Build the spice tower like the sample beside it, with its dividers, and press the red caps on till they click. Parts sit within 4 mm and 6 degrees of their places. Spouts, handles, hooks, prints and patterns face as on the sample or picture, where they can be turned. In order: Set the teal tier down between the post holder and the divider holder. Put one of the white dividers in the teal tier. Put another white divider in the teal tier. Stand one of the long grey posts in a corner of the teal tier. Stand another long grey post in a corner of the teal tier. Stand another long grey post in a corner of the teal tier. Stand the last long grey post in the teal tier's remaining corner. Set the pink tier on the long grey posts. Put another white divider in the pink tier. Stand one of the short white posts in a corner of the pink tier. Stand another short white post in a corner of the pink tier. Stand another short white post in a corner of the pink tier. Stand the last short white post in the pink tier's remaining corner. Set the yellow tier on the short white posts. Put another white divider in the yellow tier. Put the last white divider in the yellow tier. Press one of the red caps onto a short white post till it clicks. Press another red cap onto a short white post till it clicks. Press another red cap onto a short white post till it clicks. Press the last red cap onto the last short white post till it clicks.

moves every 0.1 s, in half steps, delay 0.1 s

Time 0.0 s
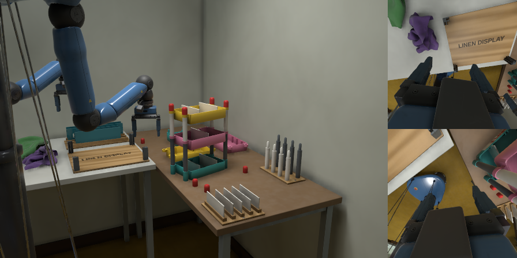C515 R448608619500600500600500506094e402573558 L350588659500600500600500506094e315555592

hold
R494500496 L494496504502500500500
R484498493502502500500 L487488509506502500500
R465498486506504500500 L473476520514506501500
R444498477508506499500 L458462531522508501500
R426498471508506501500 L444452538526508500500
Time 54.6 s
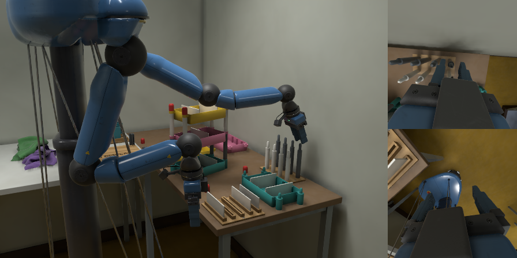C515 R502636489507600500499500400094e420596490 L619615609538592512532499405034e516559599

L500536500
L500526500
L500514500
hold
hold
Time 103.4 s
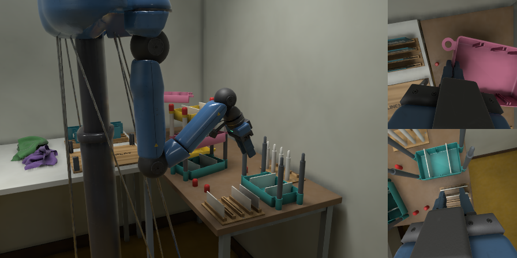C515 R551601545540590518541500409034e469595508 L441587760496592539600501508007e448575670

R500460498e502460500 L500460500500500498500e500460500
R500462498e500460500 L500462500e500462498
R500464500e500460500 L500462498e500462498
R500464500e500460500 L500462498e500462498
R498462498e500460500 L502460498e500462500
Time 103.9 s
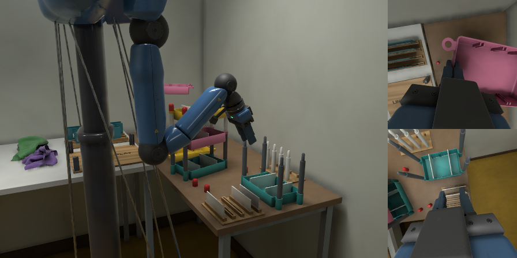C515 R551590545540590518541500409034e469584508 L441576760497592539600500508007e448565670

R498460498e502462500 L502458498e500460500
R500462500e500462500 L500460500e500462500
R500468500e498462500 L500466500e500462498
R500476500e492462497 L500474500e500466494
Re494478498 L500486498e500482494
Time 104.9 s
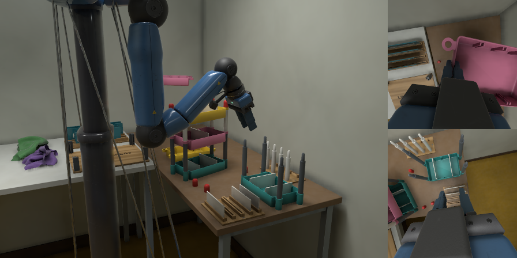C515 R551579545539590518541500409034e468572507 L441565759497592539600500508007e448554669

B498498494
B495495481
L500496498 B491490467
B487486454
B483483444
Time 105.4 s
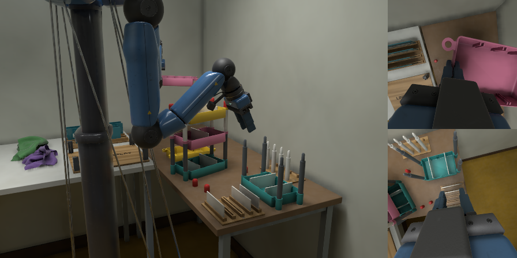C515 R547579534541590515534500406034e460572500 L453566757500592539600500500007e455554664

B480482436
B479480431
B479480429
B479480430
B480481433
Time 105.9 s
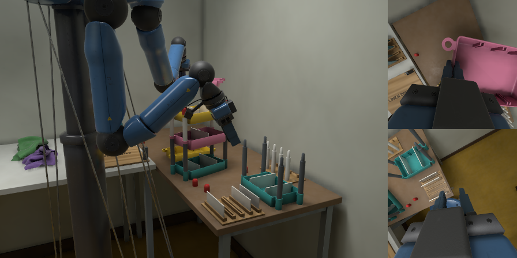C515 R527579495543590504509500400034e434572485 L493565734510592538597500475007e472554644

L500498500500500498500 B482483439
B485486449
B488489460
L500502504 B493492473
B497496487
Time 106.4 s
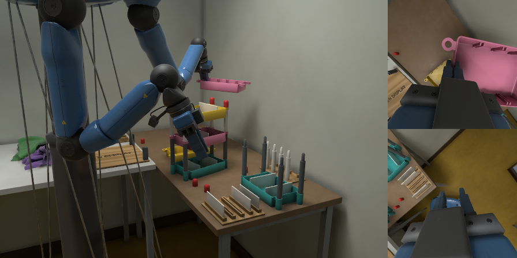C515 R505579470543590496489501401034e414572480 L520565710517592535590500456007e480554629

hold
hold
hold
hold
hold
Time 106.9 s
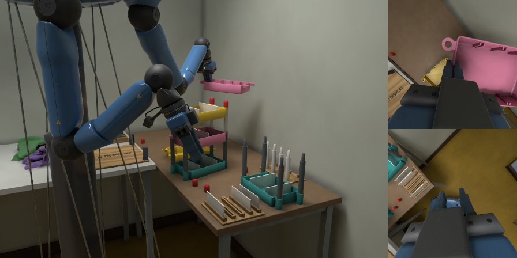C515 R505579469543590495488500401034e414572479 L522566710517592535589500455007e481554629

L507490492502504498500
L525482484504510500500
L548472471508516501500
L568464460510522501500
L579460451512528501500
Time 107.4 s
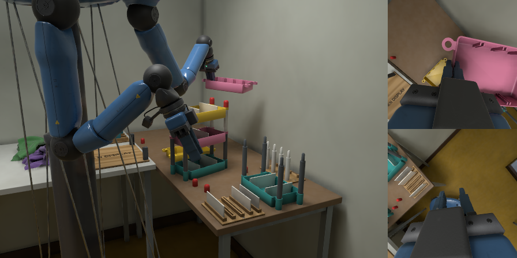C515 R504579469543590495488500401034e414572479 L531560703521590538583504445007e485554626

L581456445514528501500
L576456439514526501500
L572460433512524501500
L570464429512522501500
L567468426512520501500
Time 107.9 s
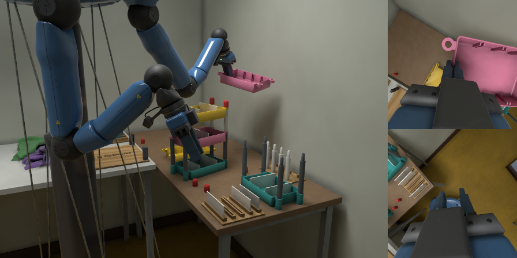C515 R504579469543590495488500401034e414572479 L551550688528586543568514428007e495554619

L563476420512516501500
L559482414510512501500
L550488411510508501500
L544496407510506501500
L536506404508502501500
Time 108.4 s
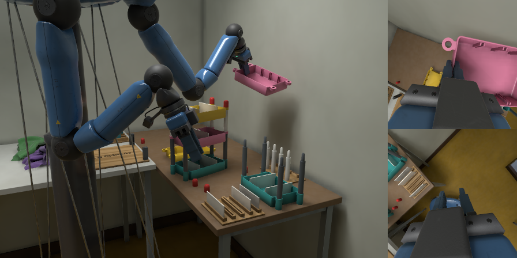C515 R504579469543590495488500401034e414572479 L568545662532580551558525423007e501556605

L530516404506498500500
L524530406504498500500
L518540409502498500500
L512552411
L509562415496502498500
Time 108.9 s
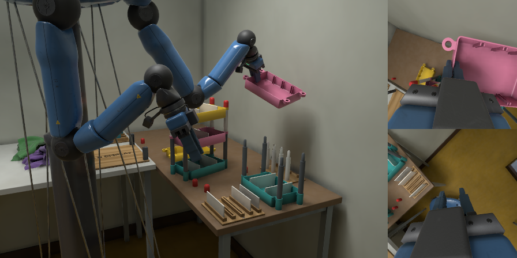C515 R504579469543590495488500401034e414572479 L574553638530578555560529425007e497562589

L505572422490506499500
L501578428486510499500
L498582430480514499500
L496584430476516498500
L491582428474516498500
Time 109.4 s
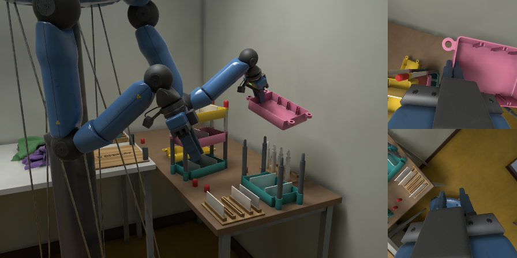C515 R504579469543590495488500401034e414572479 L574575617535584542553520418007e484568583

L485580427472516498500
L484576431470514498500
L482568437470512498500
L487550459478508499500
L493534482490504501500
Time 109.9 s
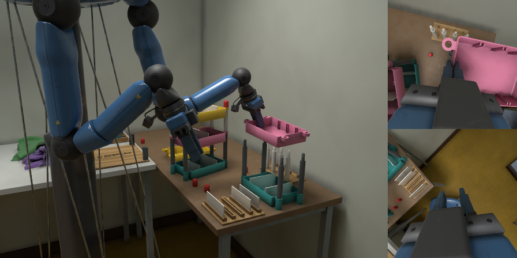C515 R504579469543590495488500401034e414572479 L570596598539591515542497409007e472571581

L498516494496502500500
hold
hold
hold
L500508500
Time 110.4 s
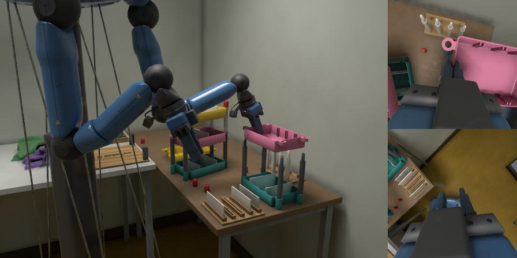C515 R504579469543590495488500401034e414572479 L570599597539591512541495409007e471571581

L500520502500500500500
L498532502
L498540500500500500500
L498534498
L500524498
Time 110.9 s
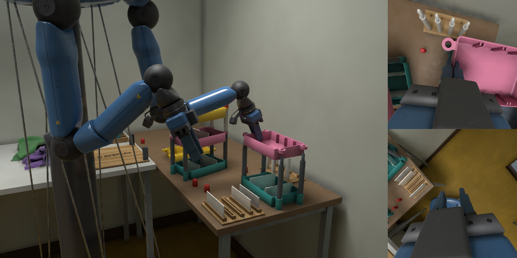C515 R504579469543590495488500401034e414572479 L570608597538591513541496409007e469571581

L500518500
L500520500
L500524500
L498530500
L498528500
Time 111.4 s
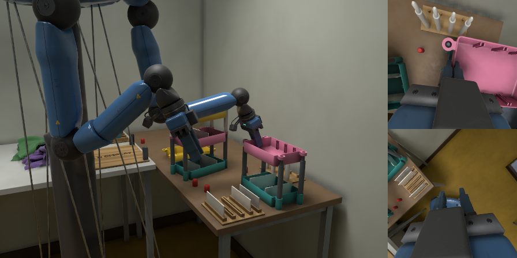C515 R504579469543590495488500401034e414572479 L570615597539591513541496409007e468572581

L500520498
L500510498
L498502500
hold
hold
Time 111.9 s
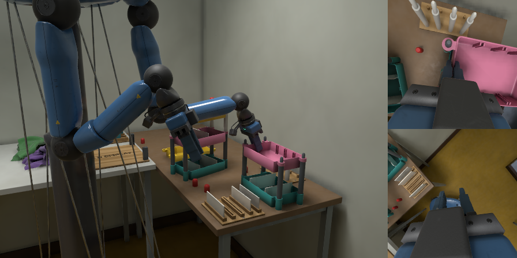C515 R504579469543590495488500401034e414572479 L570618597539591513541496409007e468572581

L500502500500500500523
hold
hold
hold
hold
hold
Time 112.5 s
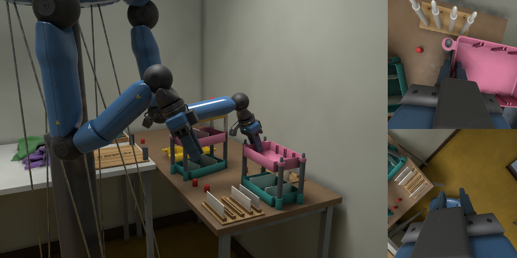C515 R504579469543590495488500401034e414572479 L570618597538591513541496409030e468572581

L500496500
L500484500
L500468500
L498450498
L496440492500504500490
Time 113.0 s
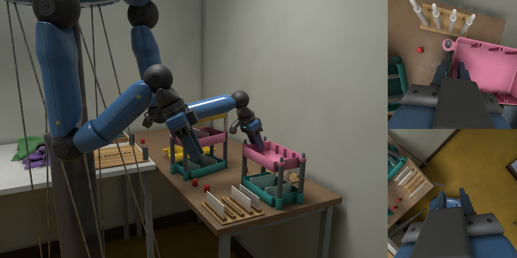C515 R504579469543590495488500401034e414572479 L570614597539591513541496409030e468572581

L490454475500514500500
L483476455500524500500
L476490441500532500500
L474496436500536500500
L472498434502536500500
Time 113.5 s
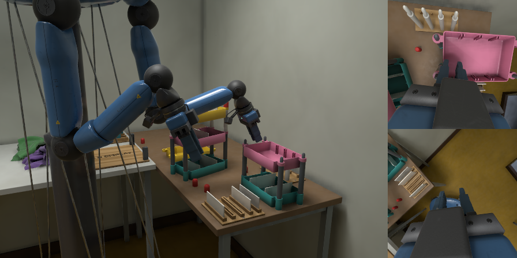C515 R504579469543590495488500401034e414572479 L565605586541591505521496402020e463572579

L472498432502536500500
L470500434500536500500
L468500436500536500500
L464500440500536500500
L460502440500536500500
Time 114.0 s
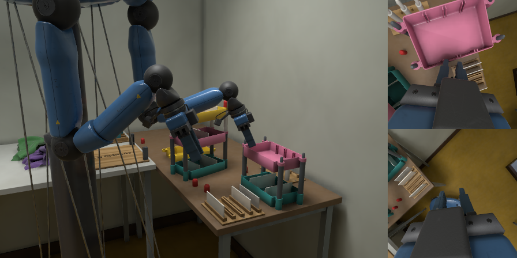C515 R504579469543590495488500401034e414572479 L556605568541591493487498401020e455572579

L456504443500538500500
L452506445500538500500
L451510447500536500500
L453514449500536500500
L453524451500536500500
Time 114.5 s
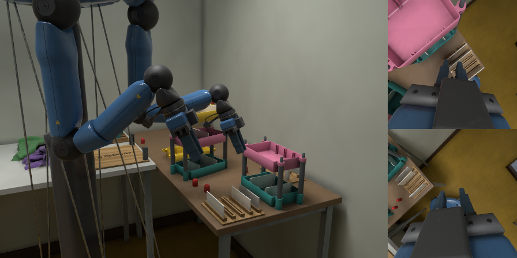C515 R504579469543590495488500401034e414572479 L543607552536591479453499412020e446572582

L453532451500536500500
L455544455500536500500
L457556457500536500500
L459566458500536500500
L459570460500536500500
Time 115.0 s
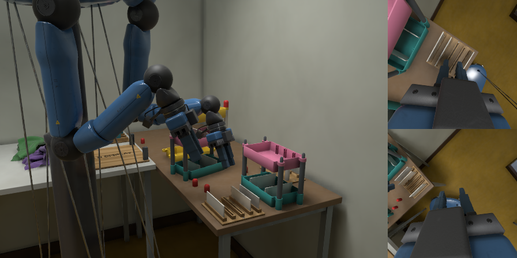C515 R504579469543590495488500401034e414572479 L531619540527591469425499434020e440571585

L462568462500536500500
L464562464500532500500
L474546474500522500500
L485528485500514500500
L494512494
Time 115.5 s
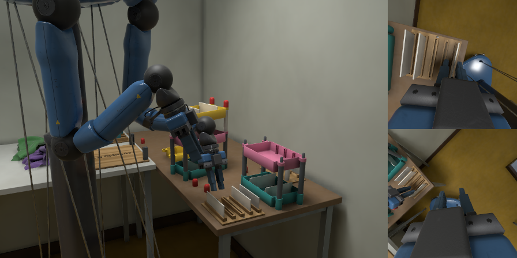C515 R504579469543590495488500401034e414572479 L521635531517591463410500457020e440571587

L498502498500502500500
hold
hold
L500512500
L500528498
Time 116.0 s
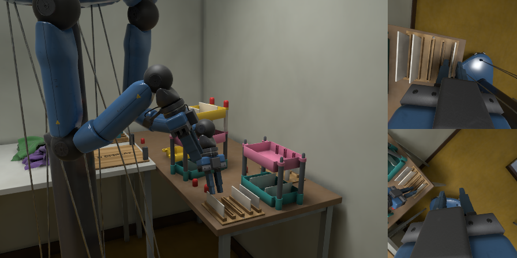C515 R504579469543590495488500401034e414572479 L521636530516591463409500459020e440571587

L498540498
L500546500
L500540500
L500528500
L500514500500500498500
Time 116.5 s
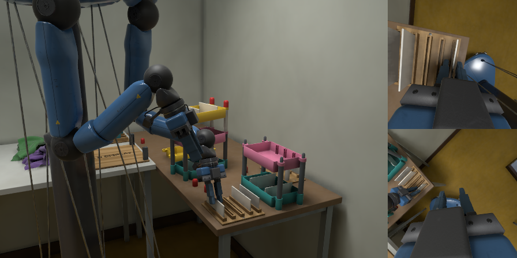C515 R504579469543590495488500401034e414572479 L521647530516591463409500459020e443571586

hold
hold
L498500500500500500480
hold
hold
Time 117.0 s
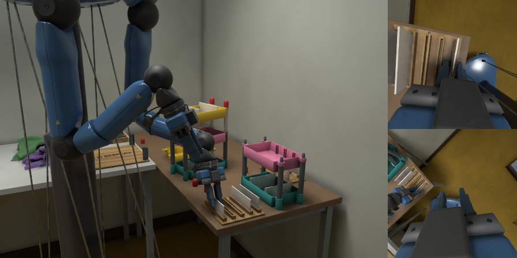C515 R504579469543590495488500401034e414572479 L521649530517591463409500459020e442571586

hold
hold
hold
L500496500
L502484500
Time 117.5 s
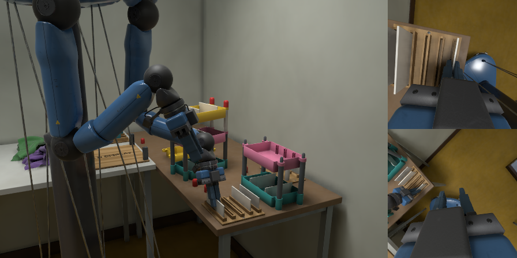C515 R504579469543590495488500401034e414572479 L521648530517591463409500459007e442571586

L502474502500498500500
L508464505500494500500
L521462511500488500500
L535472520500478502500
L550480527502470502500
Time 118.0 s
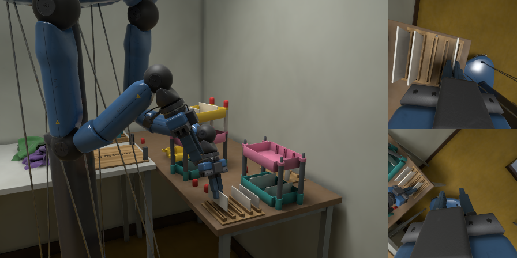C515 R504579469543590495488500401034e414572479 L525640532520591465413500450007e442571585

L552466529502466500500
L546446527500466500500
L542432527500466500500
L540424530500464498500
L540420530500464498500
